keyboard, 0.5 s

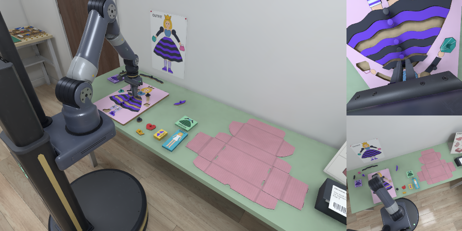R -226 727 1148, 0 100 0, -80 0 61, 10. Base. Camera 763, 1 61 79, 100 -2 0

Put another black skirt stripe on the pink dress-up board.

> f4 s2 x10
